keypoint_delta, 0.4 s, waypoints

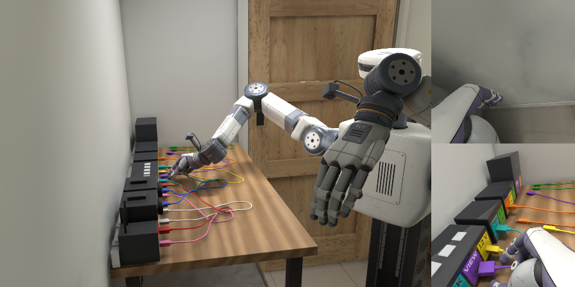R -186 515 1301, -74 66 -12, -16 0 99, 16, tips 15 25 124, 15 68 125, 6 43 74, -10 40 66, -21 39 59. L 199 273 546, 0 100 0, 77 0 64, 96, tips 15 12 123, 21 -106 124, 4 -106 125, -13 -107 122, -28 -104 102. Base. Camera 551, -1 29 96, 100 2 0

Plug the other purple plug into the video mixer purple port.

R500500506498500508501500494t500505500i500496500m500500500r500500500l501500501 L500500500 B500500500
